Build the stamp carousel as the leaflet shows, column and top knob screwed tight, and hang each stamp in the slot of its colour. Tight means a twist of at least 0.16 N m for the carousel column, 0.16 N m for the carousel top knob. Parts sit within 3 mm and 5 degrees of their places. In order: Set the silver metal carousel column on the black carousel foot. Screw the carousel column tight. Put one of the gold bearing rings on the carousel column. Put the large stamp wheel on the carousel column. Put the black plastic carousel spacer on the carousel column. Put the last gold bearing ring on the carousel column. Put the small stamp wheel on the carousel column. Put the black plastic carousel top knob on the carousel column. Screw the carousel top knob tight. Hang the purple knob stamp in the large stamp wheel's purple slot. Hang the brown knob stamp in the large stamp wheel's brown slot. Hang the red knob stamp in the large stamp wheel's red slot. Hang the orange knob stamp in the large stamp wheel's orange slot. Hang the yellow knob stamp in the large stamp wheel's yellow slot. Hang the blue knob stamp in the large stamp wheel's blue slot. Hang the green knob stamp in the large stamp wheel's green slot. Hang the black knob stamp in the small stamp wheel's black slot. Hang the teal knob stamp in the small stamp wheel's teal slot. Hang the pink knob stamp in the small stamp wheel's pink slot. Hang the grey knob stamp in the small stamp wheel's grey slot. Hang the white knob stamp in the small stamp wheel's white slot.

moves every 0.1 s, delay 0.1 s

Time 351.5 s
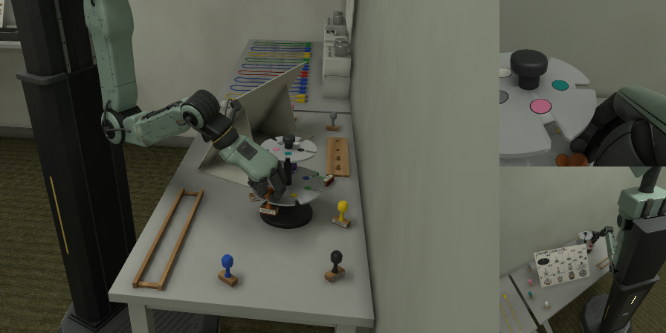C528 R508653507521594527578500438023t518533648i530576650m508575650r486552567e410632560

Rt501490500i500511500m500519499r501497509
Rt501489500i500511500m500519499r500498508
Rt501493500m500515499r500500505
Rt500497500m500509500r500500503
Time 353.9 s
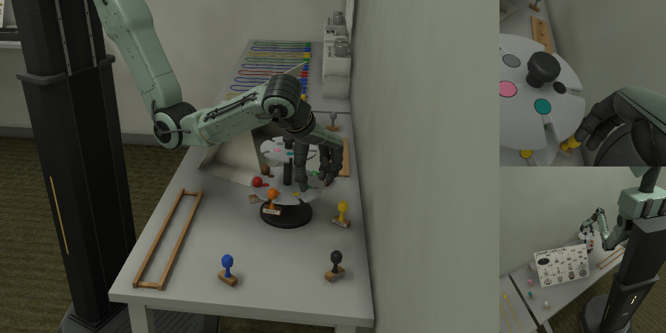C528 R537642500506599491571503570054t519519649i531593650m508593650r487548579e452619527

R532511518496469490500
R527515515497475491500
R517519509499485494500
R508520504500493497500
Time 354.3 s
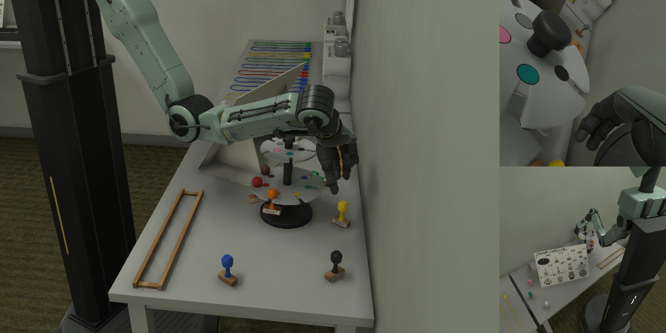C528 R551647508523597491536501593054t519519649i531593650m508593650r487548579e461614527

R502513500
hold
hold
hold
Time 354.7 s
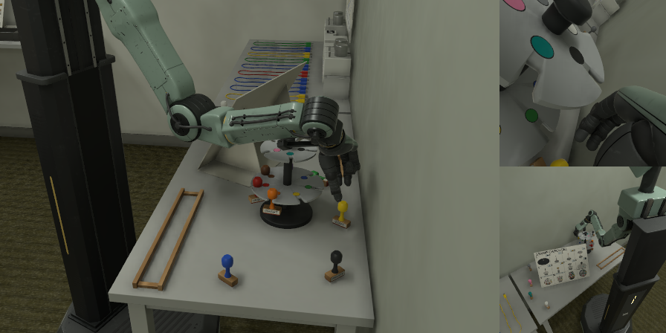C528 R552652508524597492532500595054t519519649i531593650m508593650r487548579e462614527

R503514501t500501500i500498500m500498500
R506527501t500505500i500494500m500495500
R506527501t500508500i500491500m500492500
R505520501t500510500i500490500m500490500
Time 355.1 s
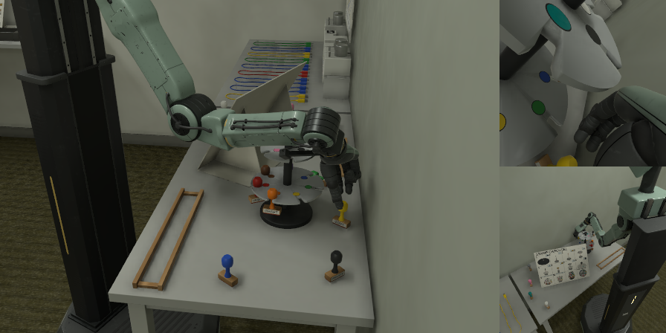C528 R554659509524597492533500595048t519522649i531589650m508589650r487548579e462614527

R503512501t500511500i500489500m500489500
R501506501t500510500i500489500m500489500
Rt500510500i500494500m500490500
R500501500t500508500i500494500m500495500
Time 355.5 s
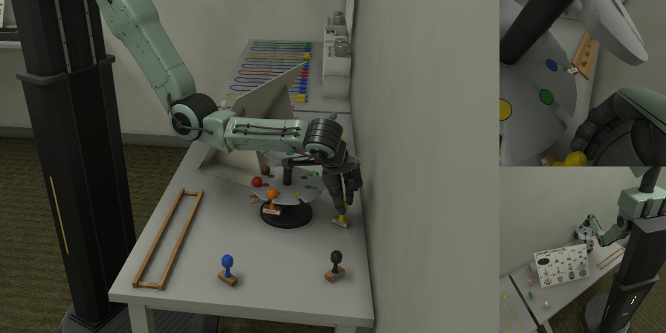C528 R555664509524597492533500595022t519535649i531575650m508576650r487548579e463613527

Rt500499500i500498500m500500499
Rt501502499i499496499m500499499r500500499
Rt501506498i499495498m500497499r500500497
Rt501509497i499495498m500496499r500500496
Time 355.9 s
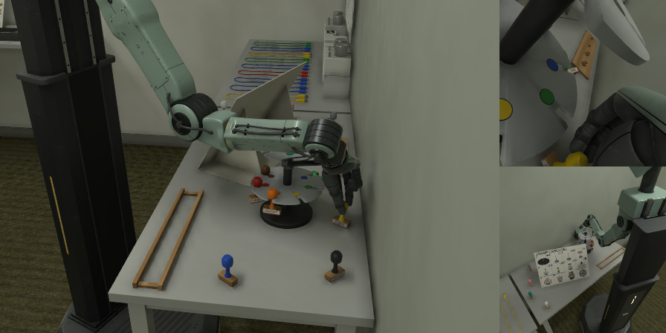C528 R555664509524597492533500595018t519536649i531573650m508573649r487548579e463613527

R500497500t501507498m500498499
R500492500t501508498i499494499m500496499r500500497
R500484500r500500497
R500476500r500500497
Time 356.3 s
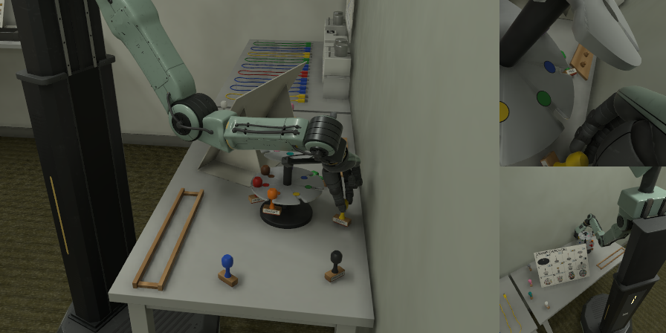C528 R555662509524597492533500595017t519537648i531573650m508572649r487548574e463613527

R500470500t501509498r500501497
R500470500r500501497
R500481500t501510498i499494498r500501497
R500494500r500501497
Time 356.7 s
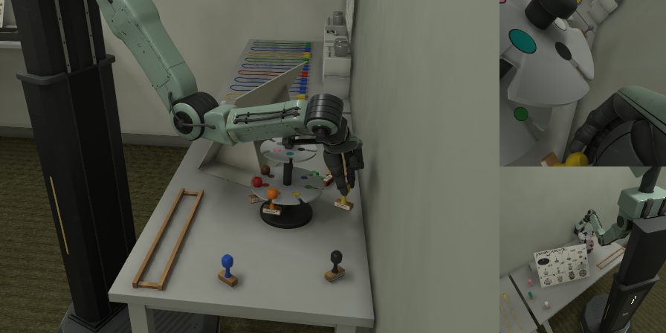C528 R555649509525596491533500595016t519536648i530573651m508572650r487549570e464612527

Rr500501498
hold
R499500498500501500500m500496498r500502499
R494503490500509500500
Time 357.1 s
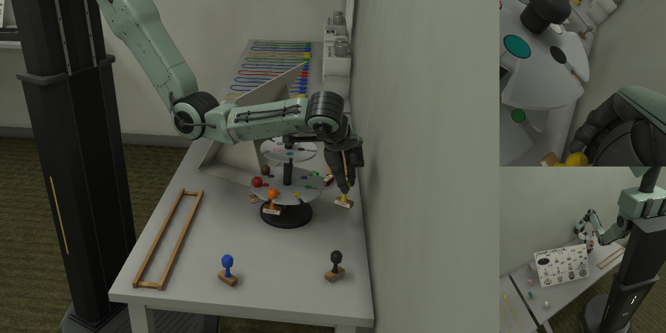C528 R555649509524597492533500594016t519536649i530572650m508572650r487550568e464612526

R489506480501519500500
R483509471501527500500
R480510465501532500500
R480511465501533500500
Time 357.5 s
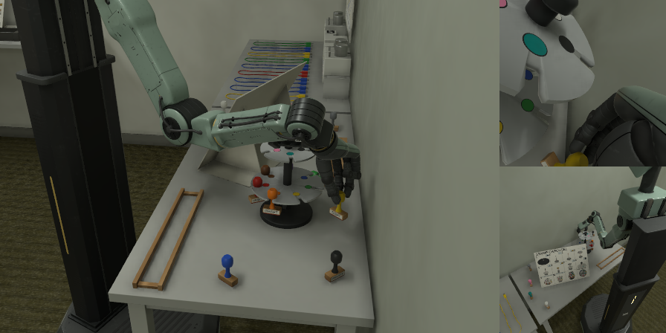C528 R551651500521597487556499583016t519536649i530572650m508572649r487552567e457616527

R482512468500530500500
R486514475500523500500
R491515483500516499500
R495513491499509500500
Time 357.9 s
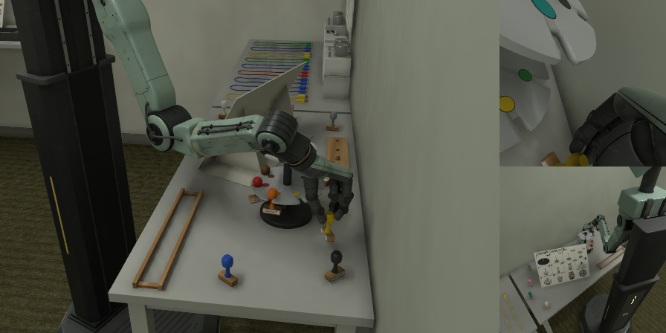C528 R543658486513597481587498549016t519536649i530572650m508572649r487552567e447622530

R498512497499503500500
R500509500
R500507500
R500505500
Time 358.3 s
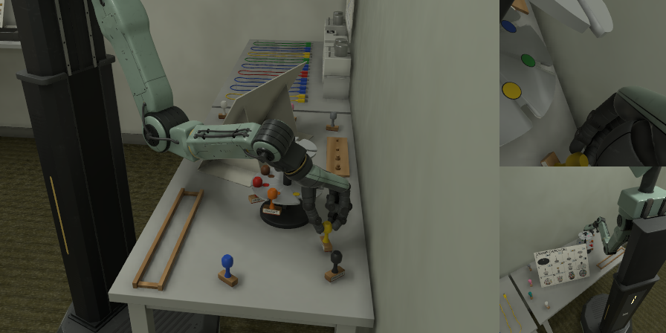C528 R542662484513597479590498545016t519536649i530572650m508572649r487552567e445623531

R500504500
R500503500
hold
Rt503510497
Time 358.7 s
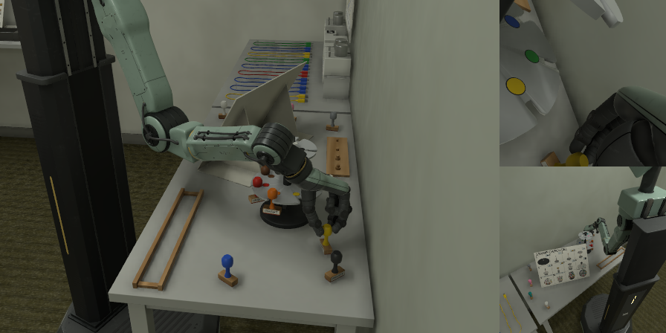C528 R542664484513597479589498545016t519536649i530572650m508572649r487552567e444623532

hold
hold
Rt501505499i500497499m500498499
Rt499500500i500499500m500500501
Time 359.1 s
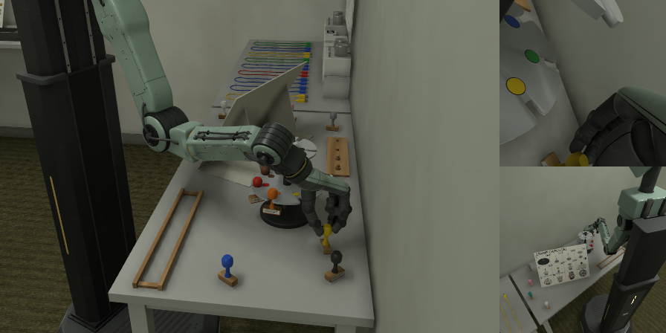C528 R542664484513597479589498545016t520536648i530573650m508572649r487552567e444623532

Rt499499500i500501500m500501500
hold
Rt500499500i500501500m500501499
Ri500501500m500502500
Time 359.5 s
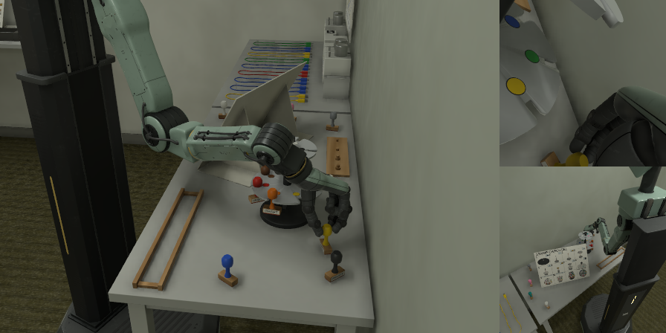C528 R542664484513597479589498545020t519534649i531574651m508573649r487552567e444623532

Rt500495500i499505500m500506500r500500501
Rt500492500i500510499m500509500r500498505
Rt500491500i500512499m500511500r500499506
Rr500499506
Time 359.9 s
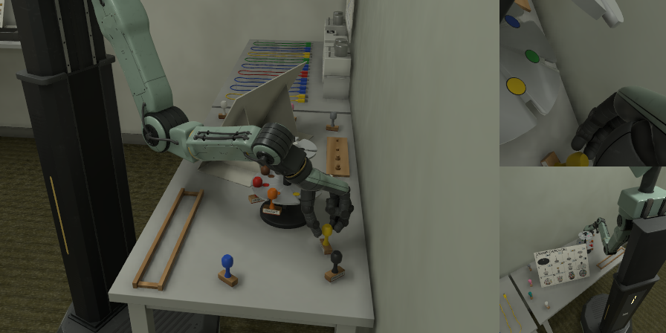C528 R542664484513597479589498545033t519529649i530581650m508580649r487551570e444623532

Rt501498500i500504500r500499506
Rr500498505
Rr500498504
Rt500501500r500499503
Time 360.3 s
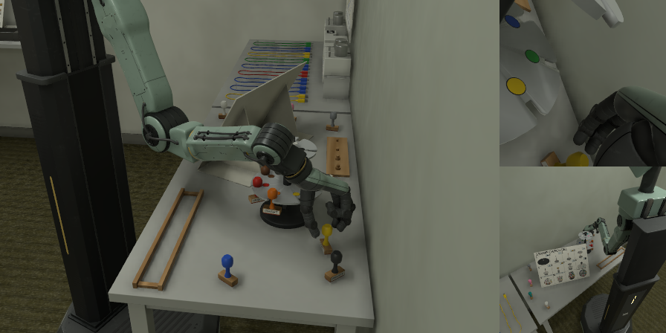C528 R542664484513597479589498545042t519525649i531587650m508586649r487549578e444623532

hold
hold
R500500500502500501500
R501499499507500504500
R502498496513500507500
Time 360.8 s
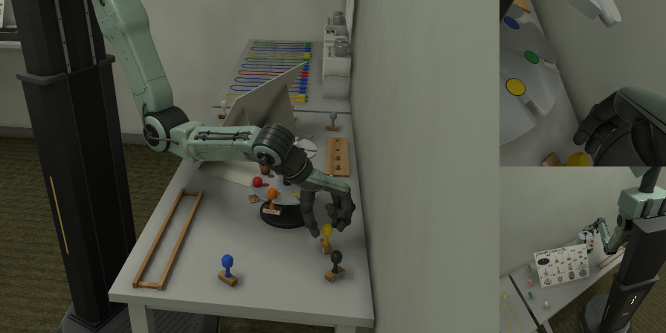C528 R542664484511598482589498545042t520526649i531587650m508586649r487548580e445623531

R503498495519500510500
R502499494521500511500
R502500495519500510500
R502501496518500509500
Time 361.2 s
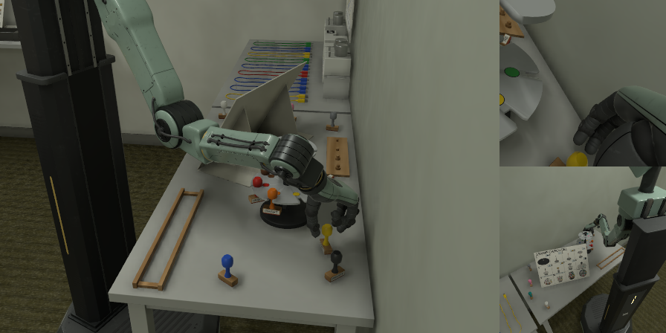C528 R542664483496600509590499544042t519526649i531587650m508586649r487548580e455615520

R501501497515500508500
R501501497512500506500
R501501498508500504500
hold
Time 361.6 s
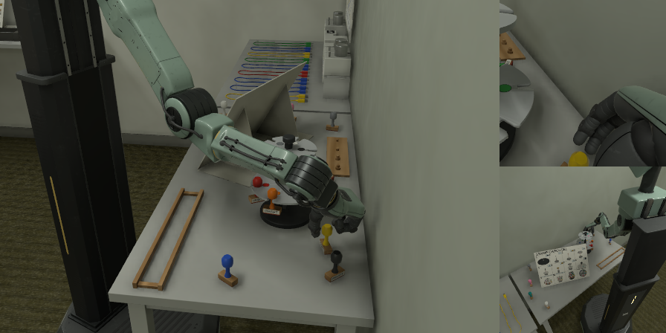C528 R542664483485594530590500545042t519526649i531587650m508586649r487548580e464603508

hold
hold
Rt500504500i500497500m500497500
R500499500t500507500i500493500m500493500
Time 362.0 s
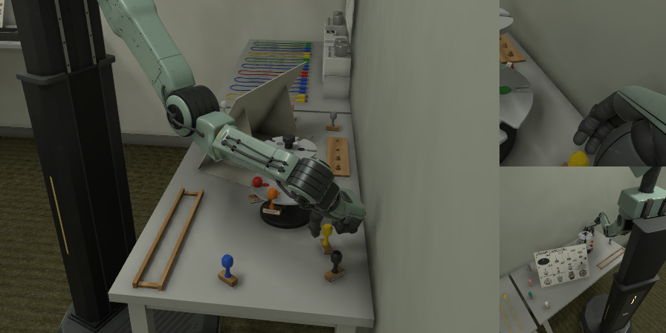C528 R542664483485594531590500544041t520526649i531587650m508586649r487548580e465601507

Rt500510500i500490500m500490500
Rt500511500i500489500m500489500
Rt500507500m500497500
Rt500503499i500499499m500499499r500500499
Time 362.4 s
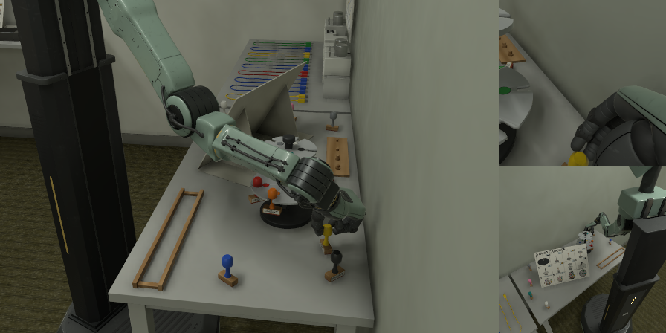C528 R542664483485594531590500544019t520537649i531576650m508575650r487548580e465601507

Rt501506498i500499499m499498499r500500497
Ri499498499r500500496
Rt500504499r500500496
Rt500504499i499496499m500497499r500500496
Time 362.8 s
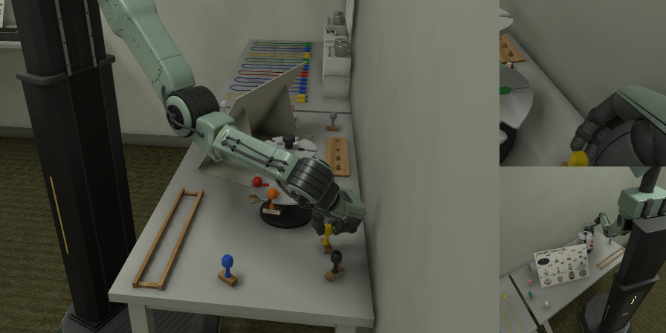C528 R542664483485594531590500544017t520539648i531576650m508575649r487548577e465601507

Rr500500497
Rt500505499r500500497
R500498500r500501497
R500496500r500501497
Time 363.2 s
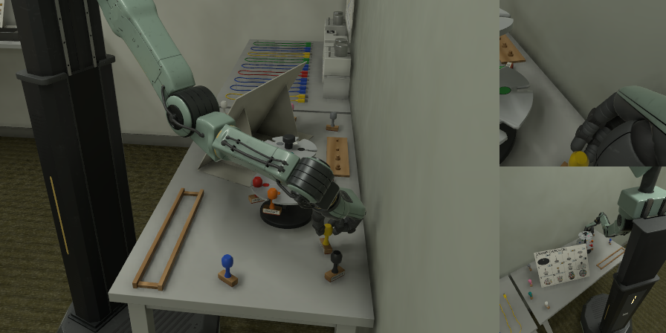C528 R542664483485594531590500544017t519538648i530575649m508575649r487548572e465601507

R500489500t501506498m500497499r500501497
R500481500i500496499r500501497
R500475500r500501498
R499473500r500502499
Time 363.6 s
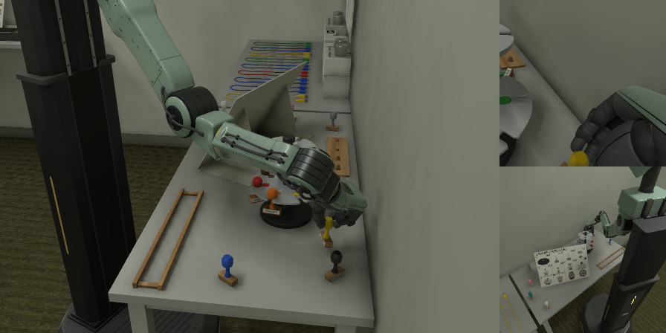C528 R542659483485594531590500544017t520538648i530575649m508574649r487550569e464602507

R500480500t500507498m500496499r500502499
R500492500t500508498i499496499
hold
hold
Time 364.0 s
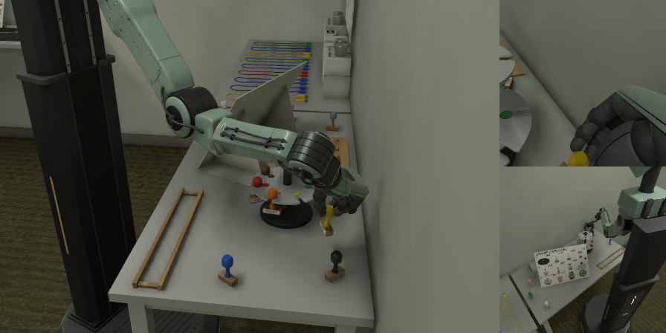C528 R542651483485594531590500544017t519539648i531575649m508574649r487552567e464602507

R499500501500501500500
R493498506500502500500
R487497511500504500500
R482497515500505500500
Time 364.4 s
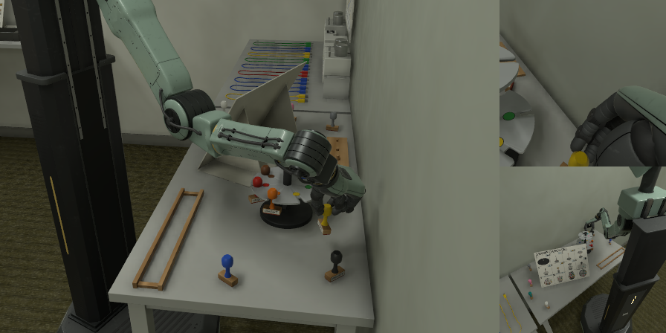C528 R540651484486594531591500542017t519539648i530575649m508574649r487552567e463604509

R480498517500506500500
R483500516501505500500
R488502514501503500500
R494502508
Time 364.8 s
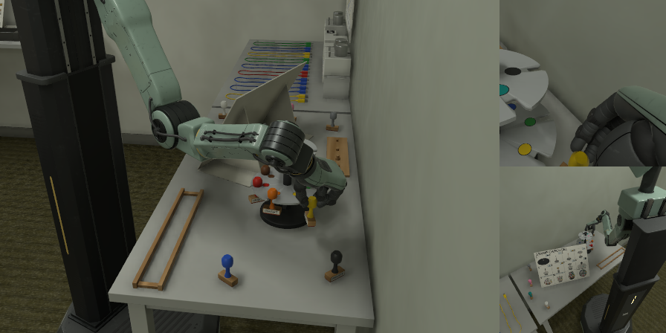C528 R532650491489594532594499535017t519539648i530575649m508574649r487552567e453614517

hold
hold
R498501508500500501500
R495502515
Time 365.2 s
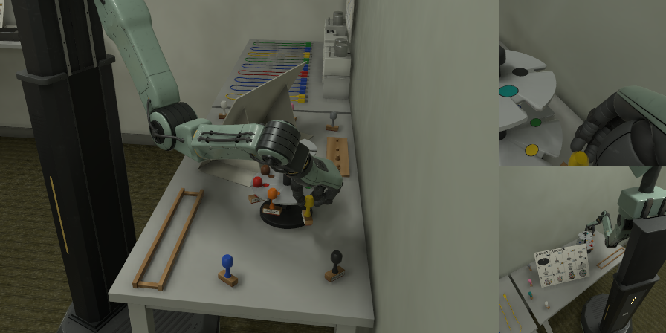C528 R531651493489594532594500534017t519539648i530575649m508574649r487552567e452616519

R494502517
R495501514
R496501512
R496501511
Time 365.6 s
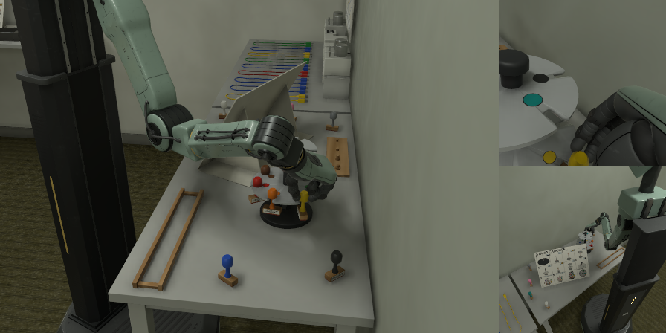C528 R529651500488594532594500534017t519539648i530575649m508574649r487552567e449619523

R497501509
R497501506501501500500
R493501501501507500500
R488501498500515500500
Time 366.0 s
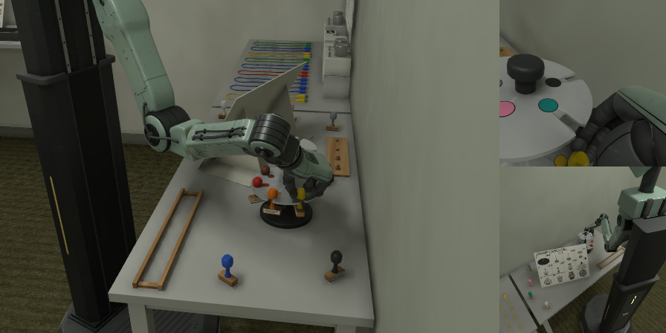C528 R528652503488594532594500534017t519539648i530575649m508574649r487552567e447621526

R484500497500521500500
R481500499500525501500
R479501501500528501500
R478501503500529500500
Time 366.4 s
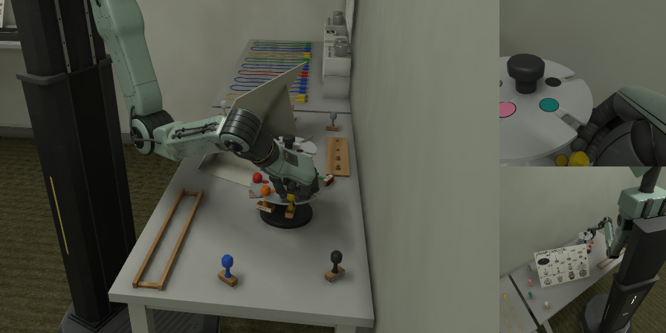C528 R522652502498594535600500504017t519539648i530575649m508574649r487552567e436626534

R477500506500531500500
R477501509500531501500t501507499m500495498
R479501511500526501500
R482501513500519500500
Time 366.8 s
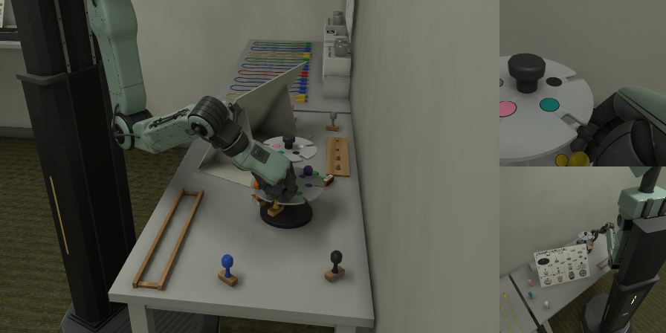C528 R511652504515594531589501454017t519538648i530575649m508574649r487552567e419631551

R485501513499512500500
R487501513500508501500
R490501513500510501500
R492501511500514500500
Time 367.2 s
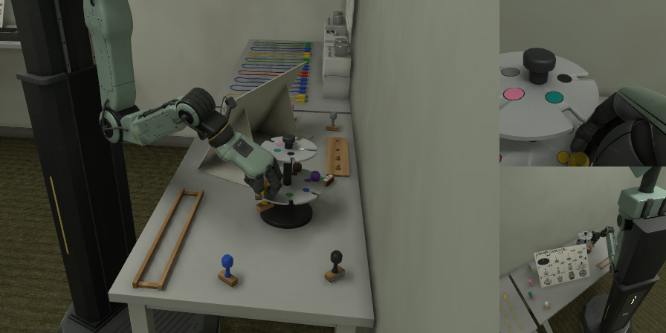C528 R505652510521594527578501438017t519538648i530575649m508574649r487552567e408632562

R496501507500510500500
R499502503
hold
hold
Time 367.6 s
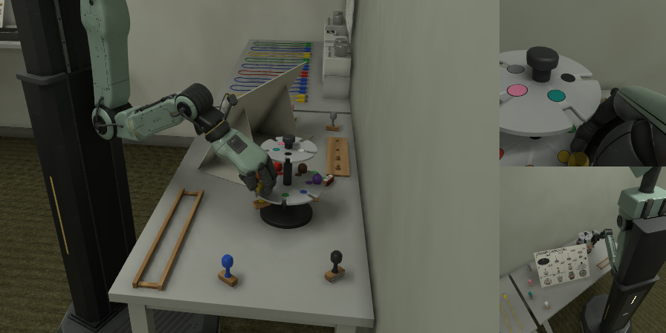C528 R503652512524594524571500429017t519538649i530574649m508573649r487552567e403631566

R500501500
hold
hold
hold
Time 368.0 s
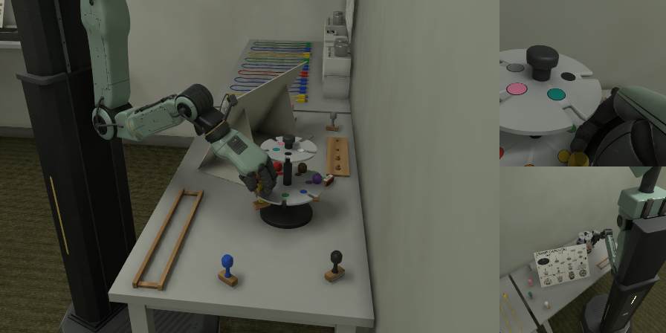C528 R503652512524594525571501430017t519538649i530574649m508573649r487552567e403631566

Rt501507498m500497499
Rt500502500i500499500m500499500
Rt500499500i500501500m500501500
hold
Ri500501500m500501500
Rt500499500i500501500m500502500
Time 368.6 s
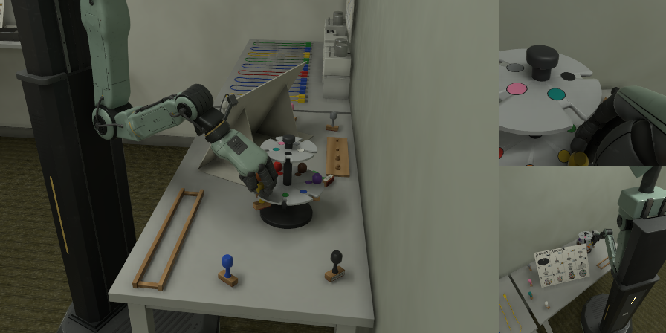C528 R503652512523594525571501430019t519536649i530575649m508574649r487552567e403631566

Rt500497500i500503500m500504500
Rt500493500i500507500m500509501r500499503
Rt500490500i500510501m500514502r500499506
Rt500489500i500512501m500518502r500499506
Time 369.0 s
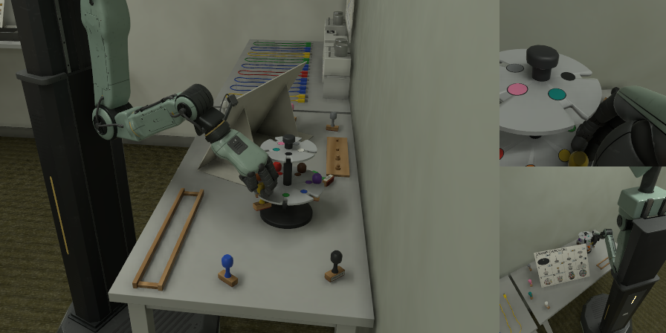C528 R503652512523594525571501430026t519533649i531579649m508577648r487552568e403631566

Rt500490500i500511500m500519500r500499506
Rm500515500r500498505
Ri500503500r500498505
hold
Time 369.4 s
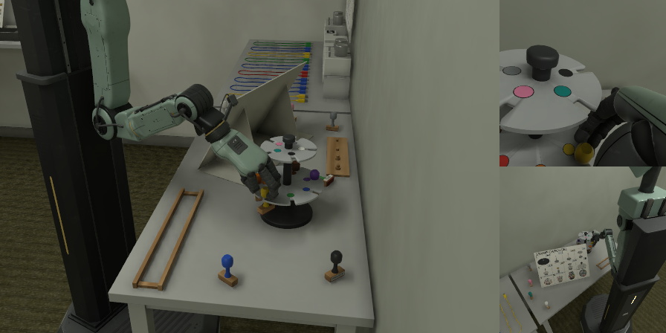C528 R503652512524594525571501430055t519521649i531592650m508598649r487550576e403631566

Rm500500501r500499502
Rm500498501
R500500500m500497501r500500501
R499496499m500496500
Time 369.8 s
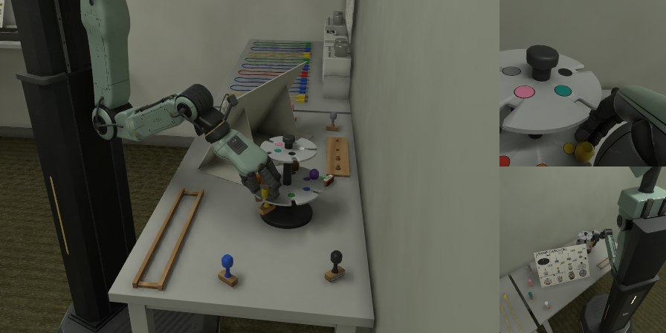C528 R503652512524594525571501430058t519520649i531593650m508600650r487548579e403631566

R496491497m500496500
R492486493m500495500
R488482487
R484485474500499500500
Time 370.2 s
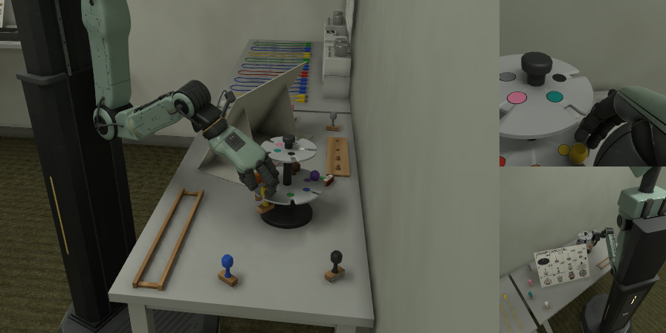C528 R501649510524594525571501430055t519520649i531593650m508595650r487548580e404631566

R482490461500498500500
R482496452500498500500
R482499446500497500500
R481501445500497501500
